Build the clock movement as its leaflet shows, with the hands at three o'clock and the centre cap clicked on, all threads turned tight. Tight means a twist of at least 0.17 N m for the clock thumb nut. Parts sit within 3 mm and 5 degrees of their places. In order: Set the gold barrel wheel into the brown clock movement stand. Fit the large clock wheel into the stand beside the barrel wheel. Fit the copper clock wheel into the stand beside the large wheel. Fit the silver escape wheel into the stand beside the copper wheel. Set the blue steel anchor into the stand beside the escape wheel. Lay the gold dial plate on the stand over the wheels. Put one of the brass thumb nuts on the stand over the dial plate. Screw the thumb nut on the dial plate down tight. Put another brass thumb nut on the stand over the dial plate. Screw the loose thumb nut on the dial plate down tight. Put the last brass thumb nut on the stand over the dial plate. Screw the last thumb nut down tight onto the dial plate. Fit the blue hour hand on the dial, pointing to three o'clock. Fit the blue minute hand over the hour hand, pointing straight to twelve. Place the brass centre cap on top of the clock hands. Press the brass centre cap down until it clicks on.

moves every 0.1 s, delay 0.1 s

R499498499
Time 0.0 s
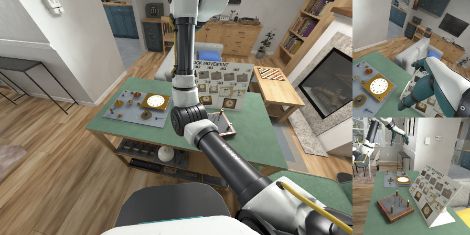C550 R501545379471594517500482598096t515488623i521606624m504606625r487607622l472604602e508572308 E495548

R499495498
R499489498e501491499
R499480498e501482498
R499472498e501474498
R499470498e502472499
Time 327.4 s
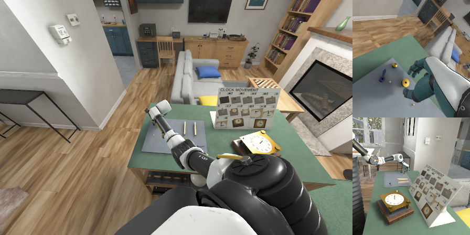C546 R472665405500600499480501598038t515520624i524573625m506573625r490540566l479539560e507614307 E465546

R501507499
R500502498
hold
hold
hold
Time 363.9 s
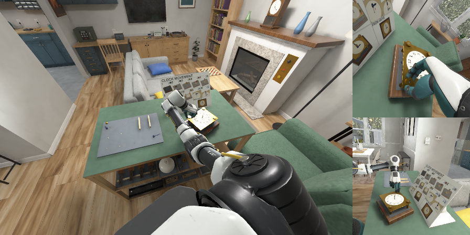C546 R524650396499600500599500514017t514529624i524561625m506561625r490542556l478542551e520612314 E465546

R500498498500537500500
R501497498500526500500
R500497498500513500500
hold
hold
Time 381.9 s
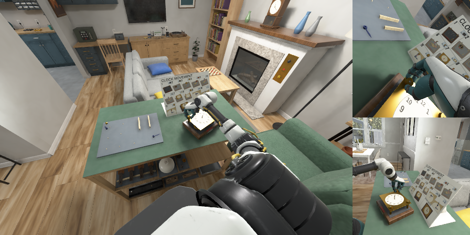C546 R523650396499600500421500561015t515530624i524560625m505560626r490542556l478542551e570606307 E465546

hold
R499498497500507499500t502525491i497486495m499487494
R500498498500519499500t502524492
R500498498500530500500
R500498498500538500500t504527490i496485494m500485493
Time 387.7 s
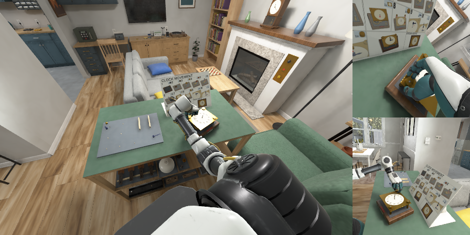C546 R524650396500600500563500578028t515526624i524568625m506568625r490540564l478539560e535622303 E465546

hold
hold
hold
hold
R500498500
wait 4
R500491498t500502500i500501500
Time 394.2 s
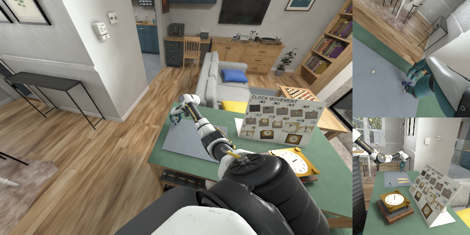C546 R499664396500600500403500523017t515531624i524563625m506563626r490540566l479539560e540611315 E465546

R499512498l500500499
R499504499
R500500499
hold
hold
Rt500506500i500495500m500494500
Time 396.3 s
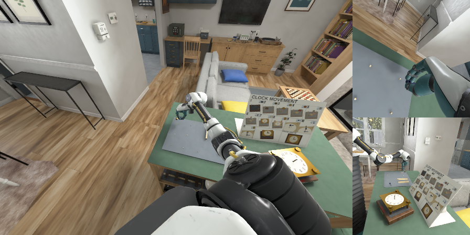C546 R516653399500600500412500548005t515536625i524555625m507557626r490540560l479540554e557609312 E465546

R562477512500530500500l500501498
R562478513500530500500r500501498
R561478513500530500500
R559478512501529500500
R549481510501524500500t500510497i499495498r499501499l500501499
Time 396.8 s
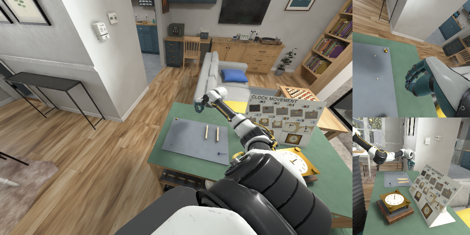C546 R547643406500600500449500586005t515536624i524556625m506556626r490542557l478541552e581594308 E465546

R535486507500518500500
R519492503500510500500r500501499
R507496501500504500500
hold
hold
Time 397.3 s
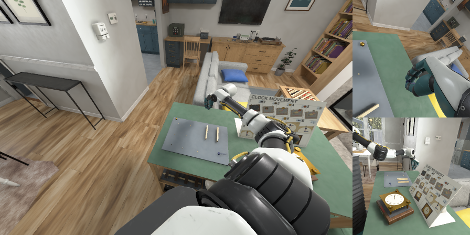C546 R557639408499600500464500593005t515536624i524555625m506556626r490542556l478542551e587588307 E465546

R499498498500500499500
hold
hold
B500500499
B496501493
B489504480
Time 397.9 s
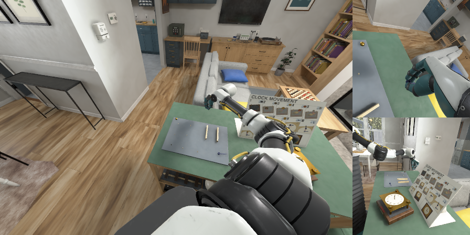C546 R557639408500600500464500593005t515536624i524555625m506556626r490543556l478542551e587588306 E465546

B482507465
B476509451
B470511440
B466513433
B463515427
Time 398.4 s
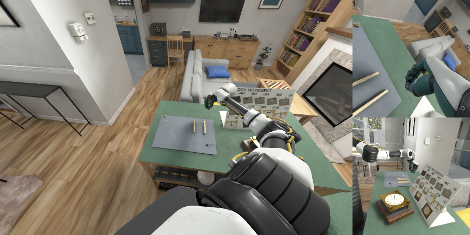C546 R557639407500600500464500593005t515536624i524555625m506556626r490543556l478542551e590587302 E465546

B462515425
B463515427
B466514432
R499499500 B470512440
B475510451
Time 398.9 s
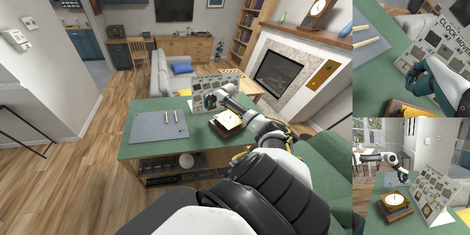C546 R556639408500600500464500593005t515536624i524555625m506556626r490543556l478542551e588588305 E465546

B481507462
B489504477
hold
hold
hold
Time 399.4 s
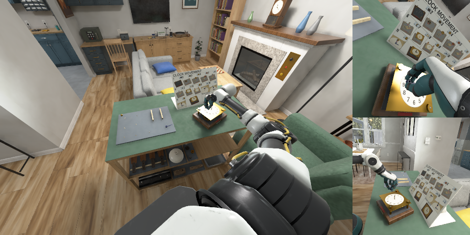C546 R557639409500600500464500593005t515536624i524555625m506556626r490543556l478542551e585589309 E465546

hold
hold
R503495499
R507494502500499500500
R513492507501497500500
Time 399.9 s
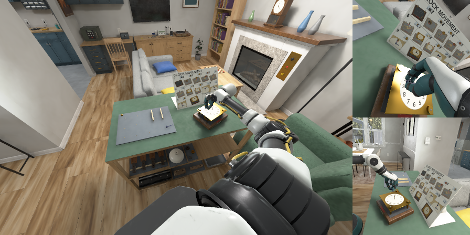C546 R558639409500600500464500593005t515536624i524555625m506556626r490543556l478542551e586588308 E465546

R518491511501496500500
R521491513501496500500
R520495512500497500500
R515503508500497500500
R508510504
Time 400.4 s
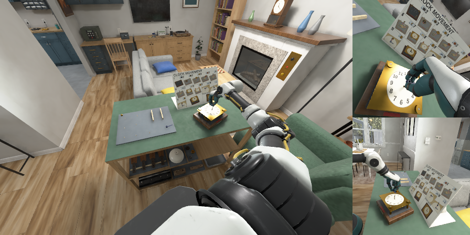C546 R567636414500600501459499591005t515536624i524555625m506556626r490543556l478542551e584586311 E465546

R503511501
R500508499
R499503499
hold
hold
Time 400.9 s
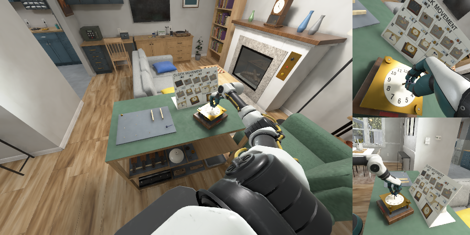C546 R569641415500600501457499590005t515536624i524555625m506556626r490543556l478542551e579589313 E465546

hold
R500498498501500500500
R500499498
R500500498501500500500
R499501498
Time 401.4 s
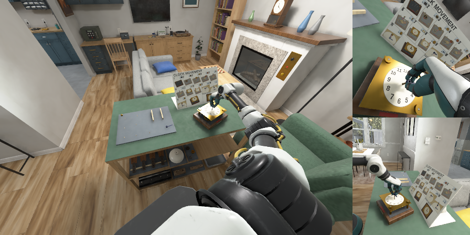C546 R569641415500600502457498590005t515536624i524555625m506556626r490543556l478542551e580589313 E465546

R499501498
R499502499
R499503499i499496499m500493497
R499504498
R499503498
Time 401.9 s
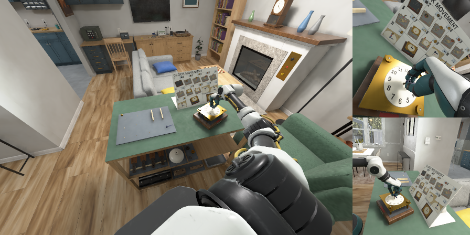C546 R569644416500600502457498590005t515536624i524555625m507556626r490543556l478542551e579591313 E465546

R499503498
R499503498
R499503498
R499504498
R499504498
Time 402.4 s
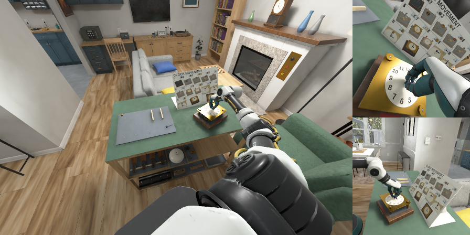C546 R569646416500600502457498590005t515536624i524555625m507556626r490543556l478542551e578592313 E465546

R499503498
R499503498
R499503497
R499504497
hold
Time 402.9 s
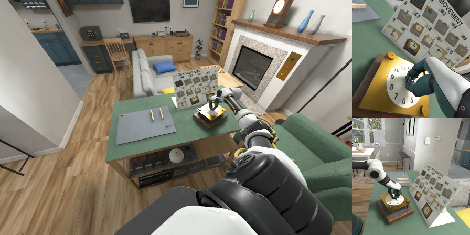C546 R569649415500600502457498590005t515536624i524555625m507556626r490543556l478542551e577593313 E465546

R499500498
hold
Rt500508498i499497499m499494497
Rt500507498l501499501
Rt500506498i499498499m499496498
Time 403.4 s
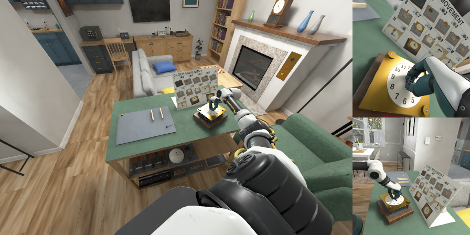C546 R569650415500600502457498590005t515536625i524555626m506556626r490543556l478542551e576593313 E465546

Rt500502500i500499500m500499500l500500501
Rt500499500i500501500m501501500l500501499
Rt500497500i500503500m501503500
Rt500495500i500505500m501505500
Rt500487499i500514499m500514499r500499502l500500502
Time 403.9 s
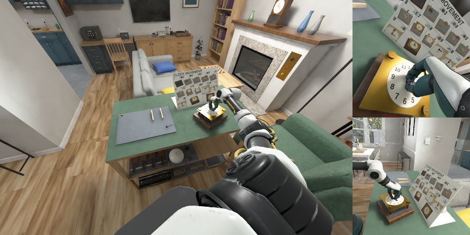C546 R569650415500600502457498590011t515533625i524558626m507559626r490543556l478542551e576593313 E465546

Ri500511500r500498506l501498505
Rt500490499m499507499r500499505l501497506
Rt500499500r500499503l500499503
Rt500502500m500498500r500500502l500500502
Rm500499500r500500502l500500502
Rt500502500r500500502
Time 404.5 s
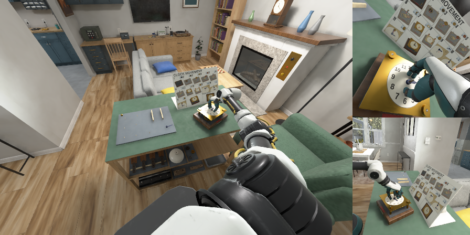C546 R569650415500600502457498590030t515524624i524569626m506569625r490541563l478540558e576593313 E465546

Rr500500502
Rr500500502l500500501
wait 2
R499498498498514499500r500499501l501499501
R499498498496526498500
R498498498497527499500
R498497498499521500500
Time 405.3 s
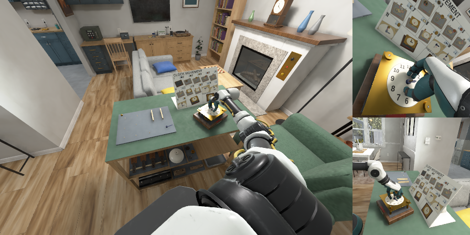C546 R569650415501600498478502598030t515525624i524569626m506569625r490540566l479539560e575596312 E465546

R499498498500518500500
R499499499500517500500
R499499499500516500500
R499498499500515499500
R499498498500510499500
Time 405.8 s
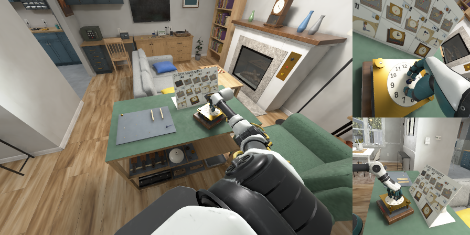C546 R569649415500600498507502600030t515525624i524569626m506569625r490540566l479539560e573600311 E465546

hold
R499498499
R499498499500500500500
hold
R499495499
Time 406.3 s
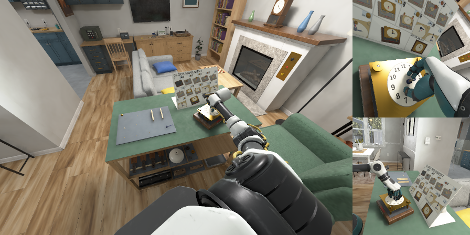C546 R569650415500600498516502599030t515525624i524569626m506569625r490540566l479539560e571601311 E465546

R499489499
R498481498500500501500
R495473496500500502500
R486473491501499506500
R473483485501498511500
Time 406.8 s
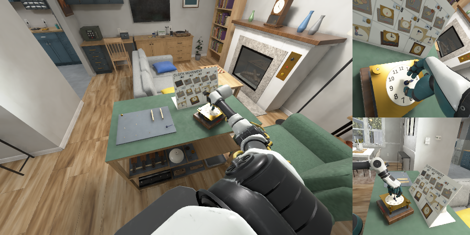C546 R567642415498600498516502599030t515525624i524569626m506569625r490540566l479539560e577597310 E465546

R459495479501496517500
R449504476501495522500
R443508473501495524500
R441509472502496525500
R440509472502496526500
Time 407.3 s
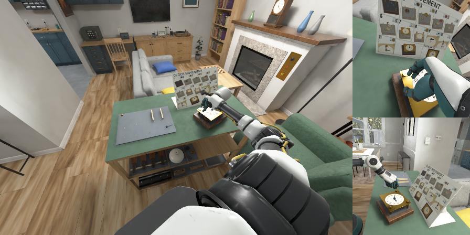C546 R546641406470596500509503600030t515525624i524569626m506569625r490540566l479539560e585594304 E465546

R440511472502495526500
R442514474502495525500
R444519475502495523500
R452519478501496520500
R465515484501498515500
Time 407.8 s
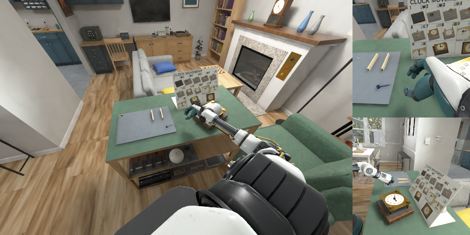C546 R513649392431572499499501600030t515525624i524569626m506569625r490540566l479539560e579609294 E465546

R480510491501499509500
R491505496
hold
hold
R494499499500500495500t500502500i500498500m500498500
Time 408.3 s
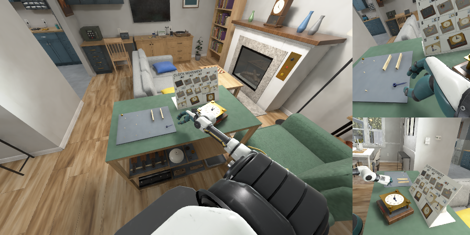C546 R505652389423564498497499600030t515525624i524569626m506569625r490540566l479539560e576613291 E465546

R487500499500500488500t500503500r500500499l500500499
R476501500501500478500t500502500m500498500r499500500l500501500
R469503501501500470500t500503500i499497500m500498500r500500499l500500499
R464504501502500466500t500501500i500498500m500499500r500501500l500500501
R462505501502500463500t500499500i500500499
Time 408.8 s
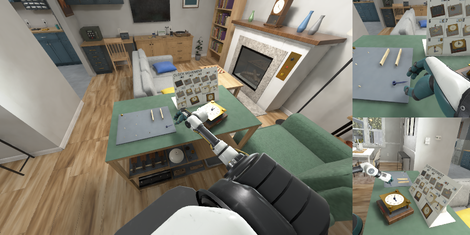C546 R496655389448585499497500600024t515528624i524566626m506567625r490540566l479539559e551625292 E465546

R462508500501501464500t500499500i500501500r500500501
R465510499501501467500
R475517498501500476500
R486523498501499486500
R495523499500499494500
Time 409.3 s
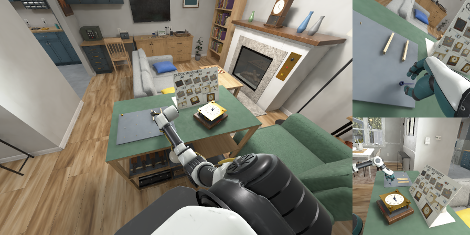C546 R484662390497600500498500600025t515527624i523567626m506566625r490540566l479539560e517626293 E465546

R499517499
R500508499
hold
R499499498
hold
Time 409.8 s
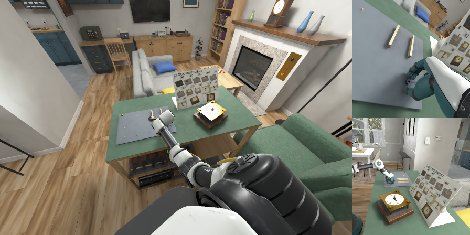C546 R483668390500600500497500600025t515527624i523567626m506566625r490540566l479539560e516626292 E465546

hold
Rt500504500i500495500m500495500
hold
Rt500504500i500494500m500495500
Rt500503500i500494500m500495500
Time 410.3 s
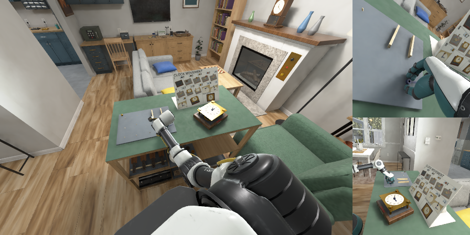C546 R483668390500600500497500600016t515531624i524562626m506562625r490540566l479539560e516626292 E465546

Rt500503500i500494500m500495500
Rt500503500i500494499m500495500
Rt500503500i500494499m500495500
Rt500504500i500494500m500495500
Rt499500500i499500500m500499500
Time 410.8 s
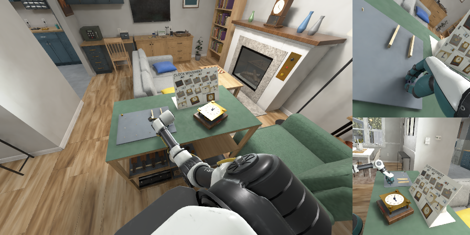C546 R483668390500600500497500600007t515533625i524555626m506555626r490540566l479539560e516626292 E465546

Rt500505498i499499499m500498498r500500499l500500499
Rt501509497i499498498m500497498r500500497l501500497
hold
R500495499i499496499m499496499r500500497
R500489499m499496498r500500497l501500497
